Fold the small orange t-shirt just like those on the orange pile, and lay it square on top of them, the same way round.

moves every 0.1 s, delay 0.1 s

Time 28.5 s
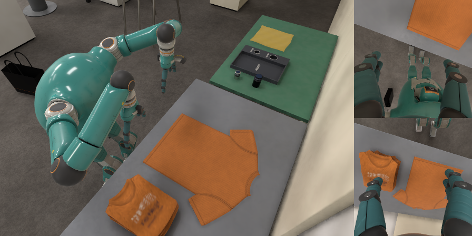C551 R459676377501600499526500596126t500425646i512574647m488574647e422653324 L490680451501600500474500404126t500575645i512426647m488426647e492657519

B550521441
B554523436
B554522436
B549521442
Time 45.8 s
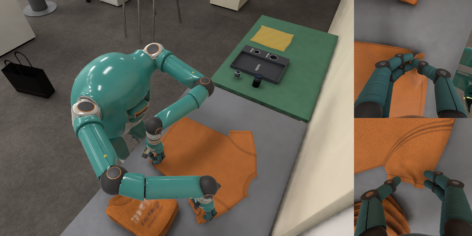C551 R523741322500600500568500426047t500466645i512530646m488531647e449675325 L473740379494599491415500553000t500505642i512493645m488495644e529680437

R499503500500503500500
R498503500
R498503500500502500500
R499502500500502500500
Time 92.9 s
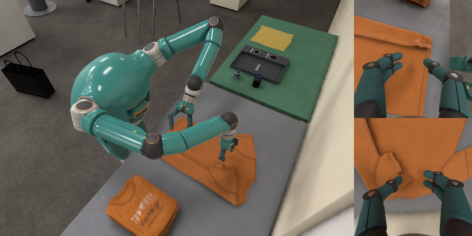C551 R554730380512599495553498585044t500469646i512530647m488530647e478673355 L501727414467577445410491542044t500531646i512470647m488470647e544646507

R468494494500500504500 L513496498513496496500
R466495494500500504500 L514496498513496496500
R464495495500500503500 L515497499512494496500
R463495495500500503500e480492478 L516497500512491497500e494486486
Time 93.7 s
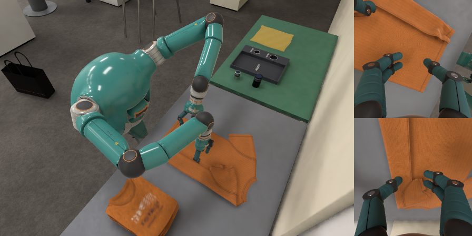C551 R527726377504600495553502585044t500469646i512530647m488530647e462668336 L514724414482593469403488519044t500531646i512470647m488470647e540636496

R466498499500501504500 L535499502509484497500
R468499501500501504500 L536499503510485498500
R471500503499500504500 L538499503510485498500
R474500504498500503500 L538499502509485498500e503506491
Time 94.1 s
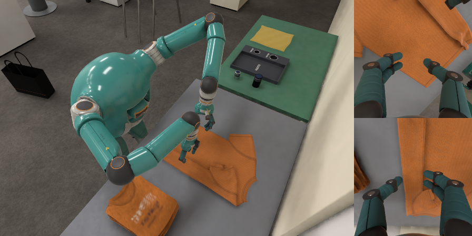C551 R510725376499600494554506584044t500469646i512530647m488530647e454667330 L530723415492598481401490492044t500531646i512470647m488470647e540635494

R476501505498500503500 L538499501509485497500
R477502505498500503500 L537500501509485497500
R477502505497500502500e496494499 L536500499509485498500
R478503505497500502500 L534501498508485498500
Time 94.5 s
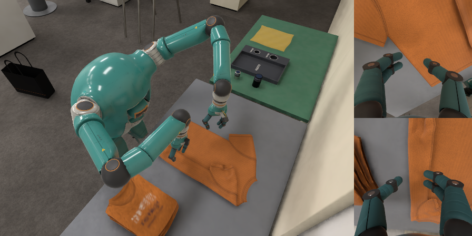C551 R499725378495599491553510584044t500469646i512530647m488530647e451667328 L546723416498600493405496469044t500531646i512470647m488470647e541637489

R480503505497500502500 L532502497505486498500
R480505505498500503500 L531504498502486499500
R481505505498500502500 L530505497500487500500
R482505505498500502500 L528507497500488500500
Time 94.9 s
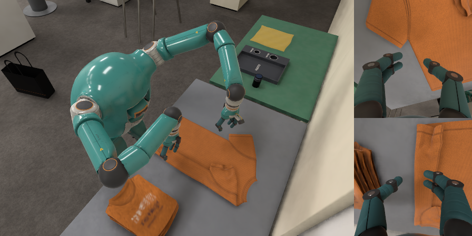C551 R490727380493599487553515584044t500469646i512530647m488530647e450665327 L560724416500600501414500449044t500531646i512470647m488470647e542640483

R483505505497500502500 L527509496500488499500
R484505505497500502500 L527511496500488499500
R486505505498500502500 L526512496500488499500
R487506506498500502500 L524512495500489499500
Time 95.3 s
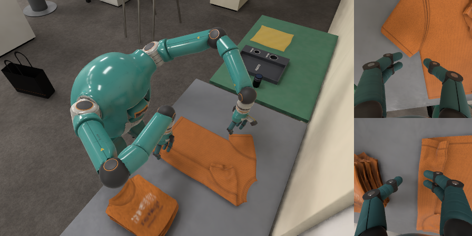C551 R482729382490598483552520583044t500469646i512530647m488530647e451666327 L572727414500600501425500434044t500531646i512470647m488470647e544645478

R488506506 L522511495500490500500
R489506505499500501500 L521511495500491500500
R490505504498500501500 L521511496499491499500
R491505505498500501500 L519510496499492499500
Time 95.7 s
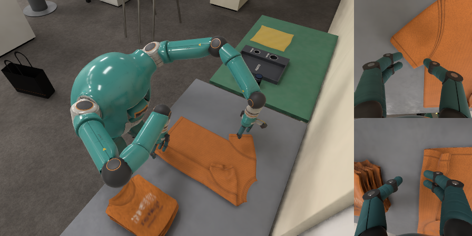C551 R478731384489598481552522582044t500469646i512530647m488530647e452667328 L581732413499600501435500424044t500531646i512470647m488470647e545653473

R492505505499500501500 L517509496500493500500
R493505504499500501500 L515509496500493500500
R496503502499500501500 L509506497
hold
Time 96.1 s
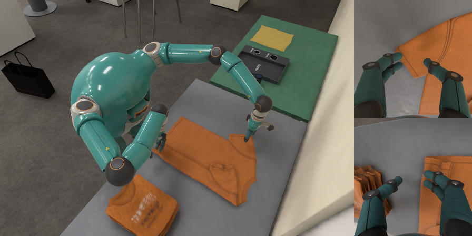C551 R474734386487597478552525582044t500469646i512530647m488530647e454668329 L590736411499600500445500417044t500531646i512470647m488470647e545660467

hold
R503500506501500500500t500502500i500498500m500498500 L500500500500499499500
R507500512502500499500t500504499 L501501500
R510500516502500499500t500502500e513498510 L501502500500499500500
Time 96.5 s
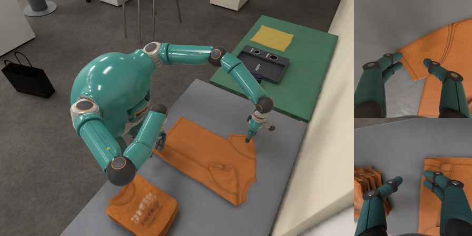C551 R473734386487597478552526582044t500469646i512530647m488530647e455668330 L590737410500600500446500416044t500531646i512470647m488470647e545660467

R512500517502500498500t500504499i500497499m500497499 L500503500500499500500e500500497
R513500519503500498500t500499500i500499500m500499500 L499502500500498500500e499498498
R514499522504500498500 L499501500
R515500524504500498500i500501501m500501501 L500503501500498500500
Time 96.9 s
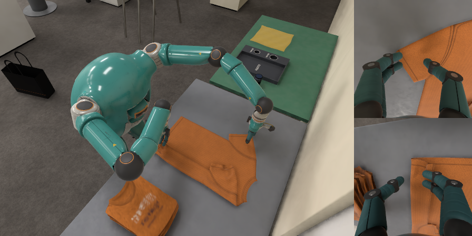C551 R479734394489598482552521583038t500473645i512527646m488527646e461668335 L591738411500600500448500414044t500531646i512470647m488470647e545660466

R516501525504500498500i500501500m500501500 L500505501500498500500
R517500525504501497500 L500503501500498500500
R517500527504501497500 L500503501500498500500
R518500528504500498500 L500503501500497500500
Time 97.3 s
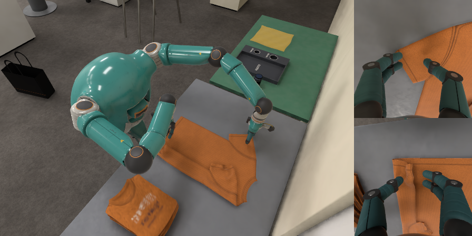C551 R484734404491599487553516584040t500471645i512528647m488528647e468670342 L591739411500600500450500413044t500531646i512470647m488470647e545660467

R518501528504500498500 L500504500
R517502527503500498500 L500504500500498500500
R517503527503500498500 L499503500500498500500
R517504526503500497500 L499503501500498500500
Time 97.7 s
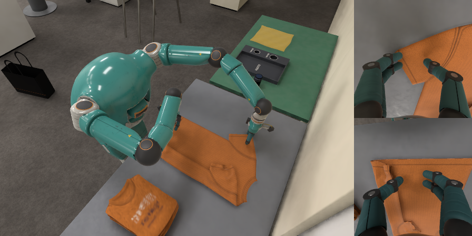C551 R493734417494600492554509584040t500471645i512528646m488528646e475672350 L591741411500600500453500411044t500531646i512470647m488470647e545661466

R516505525503500497500e511502519 L500503501500498500500
R515506523503500498500 L500503501500498500500
R514506522 L500503500500498500500
R512506520502500499500 L500503501500498500500
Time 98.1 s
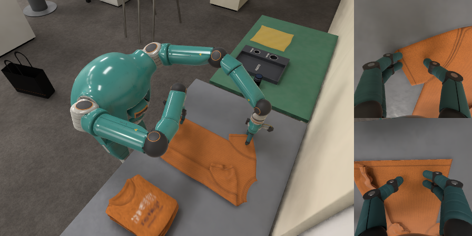C551 R500736428498600497554504584040t500471645i512528646m488528646e480673359 L590742411500600500456500410044t500531646i512470647m488470647e545661467

R511506518502500498500 L500503501
R510505516502500498500 L500502501500499500500
R509504513502500499500 L499502500500499500500
R505502508
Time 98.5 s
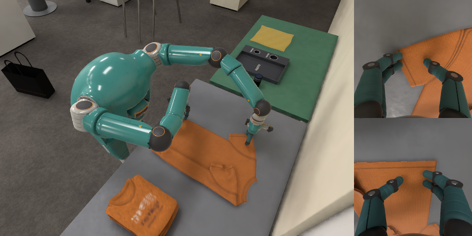C551 R505739436499600499554501584040t500471645i512528646m488528646e483676366 L590743412500600500458500409044t500531646i512470647m488470647e546662467

L500500500
hold
hold
R500503501i500501500m500501500 L500500500501500500500
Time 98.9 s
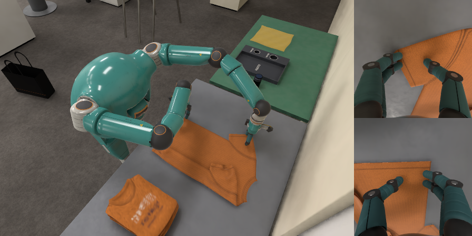C551 R506739438500600500554500584040t500471645i512528646m488528646e484676367 L590743411500600500459500409044t500531646i512470647m488470647e546662467

R500506502 L500501500
R500508503500500499500 L500502500
R500508503500501499500 L501502501501499499500
R500508503
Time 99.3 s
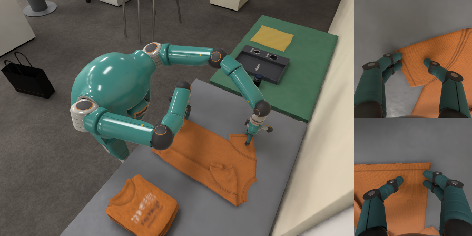C551 R506742439500600500554500584041t500471645i512529646m488529646e484677368 L590744412500600501459501409044t500531646i512470647m488470647e546662466

R500507502
hold
hold
hold
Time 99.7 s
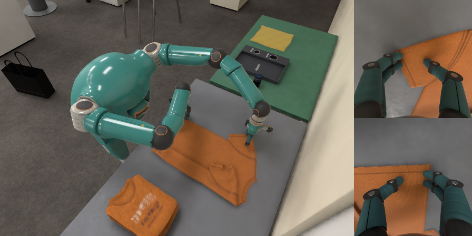C551 R506744440500600500555500584041t500471645i512529646m488529646e484679369 L590744412501600502459502409044t500531646i512470647m488470647e545662466

R500501500 L500501500
R500502500 L500503500
R500503500 L500504500
R500503500 L500504500
R500504500 L500505500
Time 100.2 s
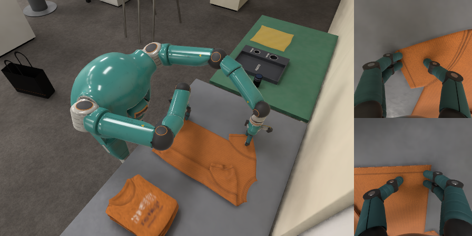C551 R506745440500600500555500584041t500471645i512529646m488529646e484679369 L590744412501600501459502409044t500531645i512470647m488470647e545663466

R500504500 Lt500501500
R500504500
Rt500499501
hold
Ri500501501m500501501
L500504500
R500503500 Li500499500
Lt500502501
hold
Ri500502501 Lm500501500
Rt500499500
hold
R500503499t500503500i500498500m500499500 L500504500t500498500i500502500m500502500
R499503498t500507498i500495499m500495499 L500504499t500492498i500507499m500506499
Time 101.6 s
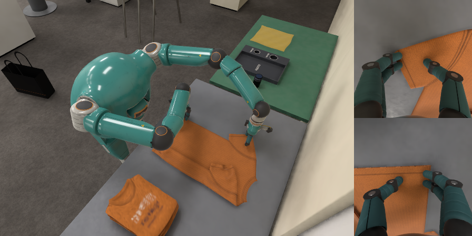C551 R506745440501600500555499584041t500470645i512528647m488528646e484680369 L590745411501600501459502409044t500530645i512470647m488470646e546663466

R499503497t500514497i500490498m500490498 L499504498501500500500t500484495i500513497m500512497
R498503497t500520493i500484496m500484496 L499504498t500476492i500519495m500519495
R498503497t500522492i500482495m500482495 L499503498t500477491i500519494m500519494
Rt500514495m500487497 L499503498t500486496i500512497m500513497
